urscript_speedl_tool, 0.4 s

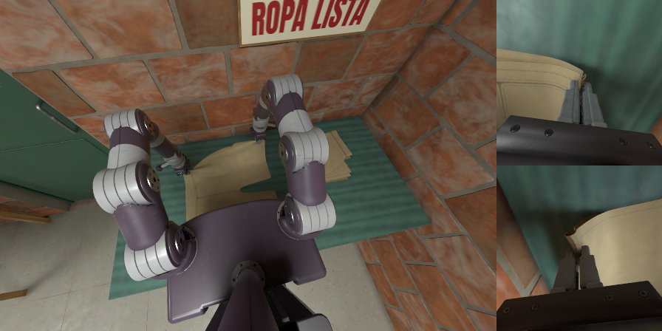R 54 751 544, -2 100 7, 19 7 -98, 10. L -330 813 384, -2 100 7, -19 -8 98, 7. Base. Camera 1653, 0 89 46, 100 0 0

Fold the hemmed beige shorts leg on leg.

speedl(in_tool([-0.002, 0.085, -0.110, 0.07, 0.00, 0.00]), a=5) # right
rq_move(240) # right
speedl(in_tool([0.000, -0.019, -0.053, -0.06, -0.01, 0.00]), a=5) # left
rq_move(233) # left
set_base([0.000, 0.000, 0.000])
